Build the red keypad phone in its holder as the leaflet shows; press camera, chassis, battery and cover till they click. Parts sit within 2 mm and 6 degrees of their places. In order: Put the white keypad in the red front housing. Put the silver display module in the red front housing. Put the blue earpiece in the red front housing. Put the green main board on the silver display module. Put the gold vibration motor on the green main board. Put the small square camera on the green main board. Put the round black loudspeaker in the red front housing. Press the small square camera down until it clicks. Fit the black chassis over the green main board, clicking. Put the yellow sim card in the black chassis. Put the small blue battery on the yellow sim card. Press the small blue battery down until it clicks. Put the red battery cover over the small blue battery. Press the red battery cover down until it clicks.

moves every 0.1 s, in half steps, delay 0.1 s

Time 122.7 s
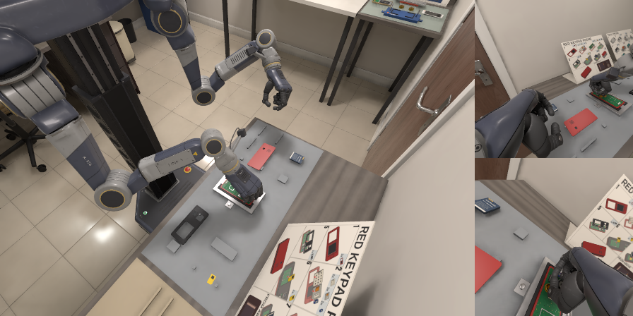C555 R509678341501600499583498444000t517541605i519552607m506543574r490540566l479539560e415646327 L529649409476585453432521571006t518468606i518438608m506457574r490460566l479461559e463654441

R496518499t504522485i505479485l501500497
R494510501m500500497r500500497
R494500501m500500497r500500497l501501498
R494492501m500500497l500500498
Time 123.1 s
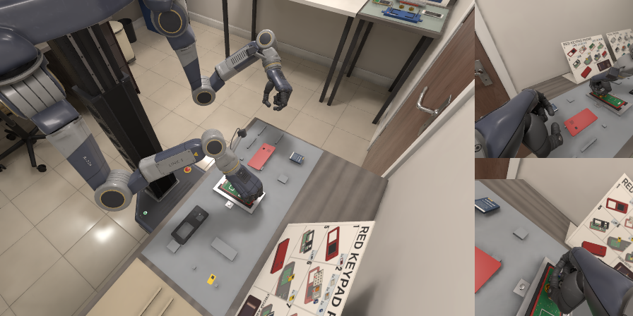C555 R509679341501600500583499444000t517541605i519551606m506543571r490540563l479539557e415646326 L529649409476585453432520571006t518468606i518438608m506457574r490460566l479461559e463654441

R494480501t504523484i505480484m500500497r500500497l500500498
R496468499t504523483i505479483m500500497r500500497l500500498
R497472501t504524482m500500497l500501498
Rt504522484i505481484m500500497r500501497l500501498
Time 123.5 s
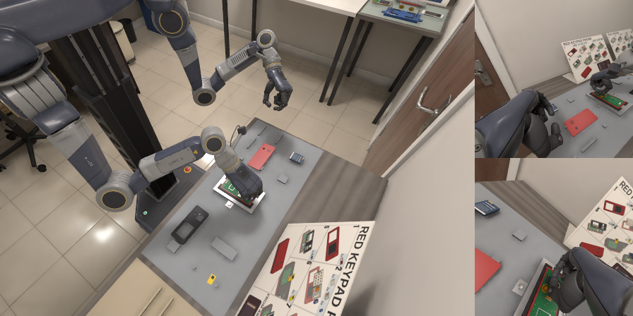C555 R509675341500600500583500444000t517541606i519550607m506543567r491540560l479539554e416645326 L529649409476585453432520571006t518468606i518438608m506457574r490460566l479461559e463654441

R498496499t504520486i504483486
Rt504519487i504483487m500501498r499501499l500501499
Rt504520486i504483486m500501499r499502500
Rt503517488i503486489m501501498r499501498l500501498
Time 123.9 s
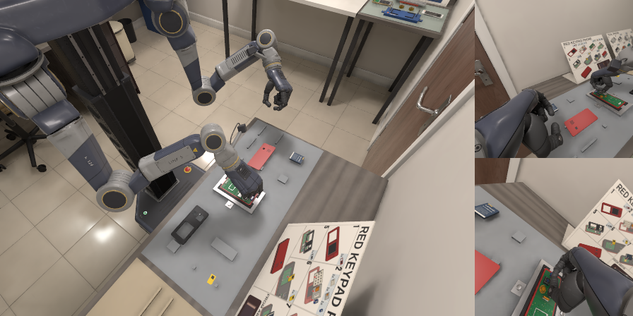C555 R509673341500600500583500444000t517541606i519550608m506544564r490541557l479541552e417645326 L529649409476585453432520571006t518468606i518438608m506457574r490460566l479461559e463654441

Rt503513491i503489492m501501497
Rt502509493i502492494r500501498
Rt501505496i501496497m500501497r500501498l500501498
Rt501500498i501500499r500501498
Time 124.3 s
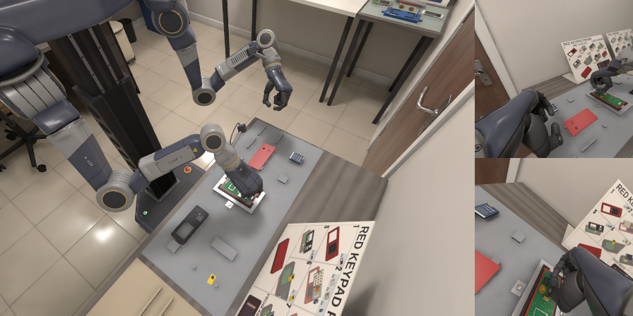C555 R509673341500600500583500444000t517541606i519550607m507545561r490542555l478542550e417645326 L529649409476585453432520571006t518468606i518438608m506457574r490460566l479461559e463654441

R494488498t500500499i500501500m499500501r500501500l500500501
R491474496t500500499i500501500m500499504r500500501
R476470486t499495502i499505502m500499505r500500503l501498502
R458472476500502500500t498485505i498519505m500500507r500498506l501499503
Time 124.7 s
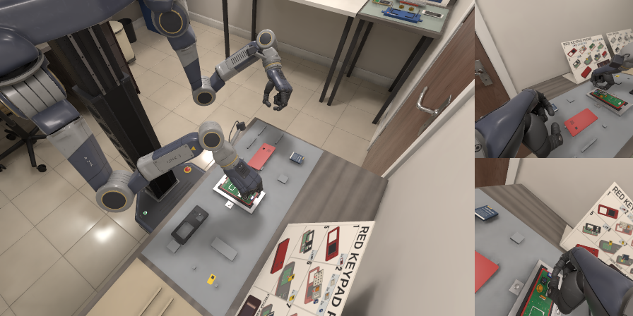C555 R507670340500600499583500444000t517540605i519552607m507545563r490543555l478542550e417645325 L529649409476585453432520571006t518468606i518438608m506457574r490460566l479461559e463654441

R443478470t497475507i496529506m499501508r500498509l500499505e457514495
R433486464499502502500t498475505i496526504m500498508r500499505l500499505
R429494461m500499506
R428498463r500500502
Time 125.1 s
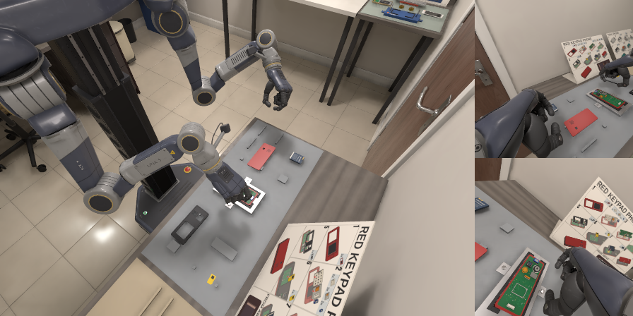C555 R494666333500600499582500443033t514514612i515581614m506544572r490541563l478540556e407648325 L529649409476585453432520571006t518468606i518438608m506457574r490460566l479461559e463654441

R428504460499502502500i500501500r500499503l501500502
R429510461
R431514463i500499500
R433516464498502503500t500501500r500500501l500500502
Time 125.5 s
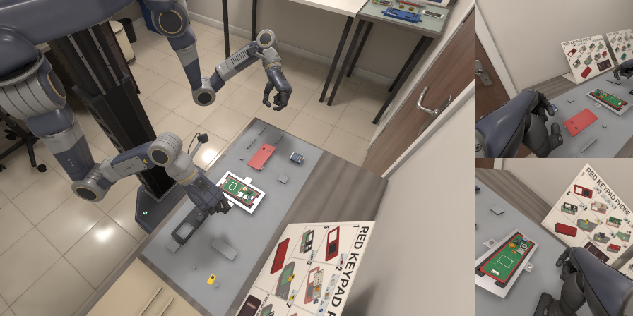C555 R479667324499600499582500442038t515510612i515583614m506544574r490540565l479540558e391654337 L529649409476585453432520571006t518468606i518438608m506457574r490460566l479461559e463654441

R438522467
R445526470
R455528477497502501500l500499501
R466528482
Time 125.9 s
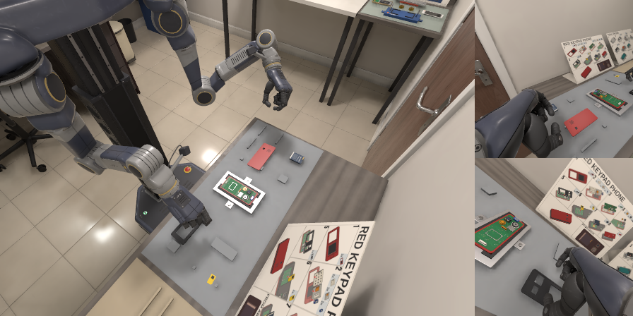C555 R466672317498600498581501441037t515511613i515583614m506544574r490540566l478540559e383655361 L529649409476585453432520571006t518468606i518438608m506457574r490460566l479461559e463654441

R475528487
R484526491
R491516496
hold
